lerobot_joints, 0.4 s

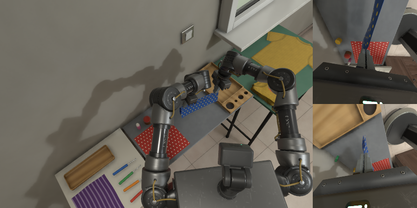R joints 111 12 -118 68 -65 39 43, 620 -117 974, -8 24 -97, -95 -32 0, 2. L joints 119 -10 -130 73 -73 41 -89, 558 74 974, -8 24 -97, -95 -32 0, 2. Torso joints 674. Base. Camera -66 155 2083, 51 6 -86, -9 -99 -12
{"right_j1.pos": 111.0, "right_j2.pos": 11.8, "right_j3.pos": -118.1, "right_j4.pos": 68.4, "right_j5.pos": -64.8, "right_j6.pos": 38.8, "right_j7.pos": 42.6, "right_grip.pos": 2, "left_j1.pos": 118.6, "left_j2.pos": -9.9, "left_j3.pos": -130.0, "left_j4.pos": 72.6, "left_j5.pos": -72.9, "left_j6.pos": 41.4, "left_j7.pos": -88.7, "left_grip.pos": 2, "t1.pos": 673.6, "forward.pos": 0.0, "left.pos": 0.0, "turn_left.pos": 0.0}

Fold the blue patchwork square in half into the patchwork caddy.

{"right_j1.pos": 111.0, "right_j2.pos": 11.9, "right_j3.pos": -118.0, "right_j4.pos": 68.6, "right_j5.pos": -64.8, "right_j6.pos": 38.7, "right_j7.pos": 42.7, "right_grip.pos": 3, "left_j1.pos": 118.7, "left_j2.pos": -9.9, "left_j3.pos": -129.9, "left_j4.pos": 72.8, "left_j5.pos": -72.9, "left_j6.pos": 41.3, "left_j7.pos": -88.6, "left_grip.pos": 3, "t1.pos": 673.6, "forward.pos": 11.2, "left.pos": -0.2, "turn_left.pos": -2.6}
